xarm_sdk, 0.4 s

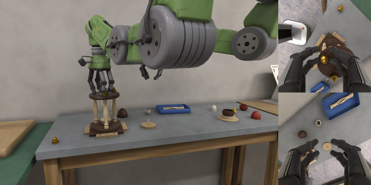R 592 -175 227, 0 1 -100, -82 -58 0, 32, tips 19 -24 146, 18 24 146, -18 24 146, -18 -23 146. L 558 127 191, 0 0 -100, 98 18 0, 26, tips 18 21 146, 18 -21 146, -18 -22 147, -18 22 146. Base. Camera -131 440 334, 79 -58 -20, -60 -80 -1
right.set_servo_cartesian([592.3, -174.7, 227.4, -179.8, 0.3, -54.7])
right.set_gripper_position(217)
right.move_thumb(18.5, -23.9, 146.3)
right.move_index(18.4, 24.3, 146.0)
right.move_middle(-18.4, 23.5, 146.4)
right.move_ring(-18.4, -23.4, 146.3)
left.set_servo_cartesian([558.0, 127.4, 191.2, -179.9, 0.0, 100.4])
left.set_gripper_position(178)
left.move_thumb(18.5, 21.2, 146.4)
left.move_index(18.4, -21.2, 146.4)
left.move_middle(-18.4, -22.2, 146.7)
left.move_ring(-18.4, 21.9, 146.5)
base.move(0.0, 0.0, 0.0)

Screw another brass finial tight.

right.set_servo_cartesian([592.3, -174.7, 227.2, -179.7, 0.4, -54.7])
right.set_gripper_position(218)
right.move_thumb(18.5, -24.6, 146.4)
right.move_index(18.4, 24.2, 146.0)
right.move_middle(-18.4, 23.0, 146.3)
right.move_ring(-18.4, -23.5, 146.2)
left.set_servo_cartesian([545.8, 117.9, 192.5, -180.0, 0.1, 151.7])
left.set_gripper_position(186)
left.move_thumb(18.4, 21.6, 146.5)
left.move_index(18.4, -21.7, 146.6)
left.move_middle(-18.4, -22.2, 146.4)
left.move_ring(-18.4, 22.2, 146.2)
